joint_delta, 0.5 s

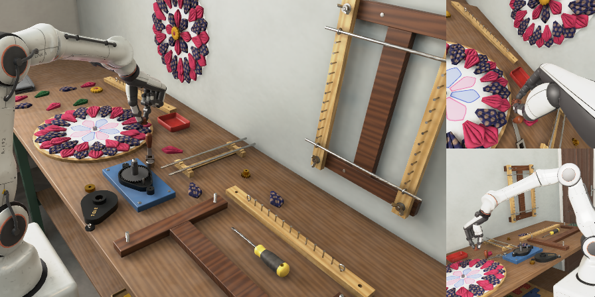R joints -29 11 98 -21 41 7, 619 315 903, -2 0 -100, 95 32 -2, 3, tips 20 47 176, 23 80 178, 9 64 89, -15 61 80, -31 59 73. Torso joints 335. Base. Camera -6 -813 1524, 58 64 -50, 76 -64 5

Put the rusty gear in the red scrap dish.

R534613368617507309497t501515496i502485495m500500500r500500499l501500500
